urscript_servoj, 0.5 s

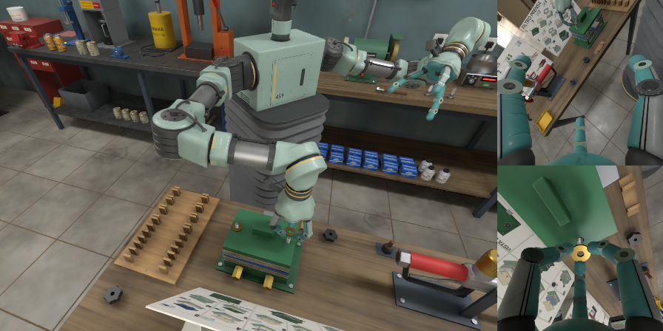R joints 94 48 -98 101 123 -102 11, 502 -269 173, 0 0 -100, 29 96 0, 24, tips 0 -20 146, 18 10 147, -17 9 146. L joints 63 57 -23 111 -97 108 -148, 435 219 403, 14 -78 -61, -98 -18 0, 142, tips 0 82 147, 71 -41 147, -71 -41 147. Torso joints 396. Base. Camera 791 -562 747, -65 37 -66, 50 87 0
servoj([1.6486, 0.8453, -1.7165, 1.7642, 2.1523, -1.7751, 0.1845]) # right
rq_move(212) # right
set_thumb([0.000, -0.020, 0.146]) # right
set_index([0.018, 0.010, 0.147]) # right
set_middle([-0.017, 0.009, 0.146]) # right
servoj([1.0933, 0.9974, -0.3939, 1.9308, -1.6991, 1.8871, -2.5881]) # left
rq_move(0) # left
set_thumb([0.000, 0.082, 0.147]) # left
set_index([0.071, -0.041, 0.147]) # left
set_middle([-0.071, -0.041, 0.147]) # left
set_torso([0.396])
set_base([0.000, 0.000, 0.0000])

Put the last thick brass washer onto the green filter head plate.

servoj([1.5782, 0.8401, -1.7127, 1.7551, 2.0738, -1.7226, 0.1638]) # right
rq_move(239) # right
set_thumb([0.000, -0.015, 0.144]) # right
set_index([0.008, 0.004, 0.142]) # right
set_middle([-0.010, 0.007, 0.144]) # right
set_base([0.000, 0.000, 0.0002])
